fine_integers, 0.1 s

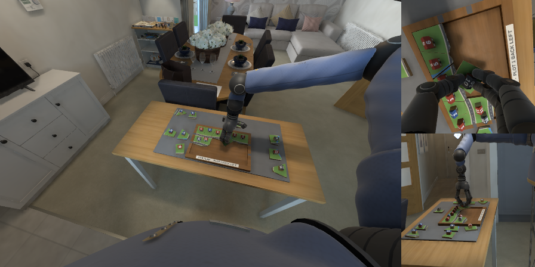R 644 -182 97, -2 0 -100, -83 56 1, 15, tips 0 -18 177, 15 18 177, -15 20 178. Base. Camera 134 -7 762, 64 -1 -77, -2 -100 0
64375,-18201,9675,14602,-27610,-103,1486,0,-1830,17670,1517,1783,17693,-1517,2029,17796,0,0,0

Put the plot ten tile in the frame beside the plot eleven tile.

64941,-15602,9630,18735,-24976,-78,0,0,-1503,17541,1517,1803,17671,-1517,1561,17722,3,4,-1
